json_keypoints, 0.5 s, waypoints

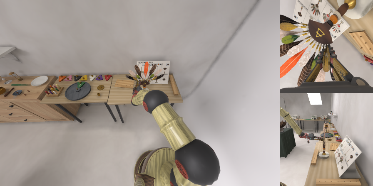R 754 341 215, 99 8 -14, -16 67 -73, 5. Base. Camera 52 209 938, 61 11 -79, 17 -98 0
{"arm": {"points": [635.3, 331.8, 231.7, 755.8, 333.0, 224.5, 751.8, 349.9, 206.0]}, "base": [0.0, 0.0, 0.000]}

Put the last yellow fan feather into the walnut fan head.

{"arm": {"points": [635.2, 330.8, 229.9, 756.8, 326.3, 228.1, 750.6, 353.2, 198.6]}, "base": [0.1, 0.0, 0.000]}
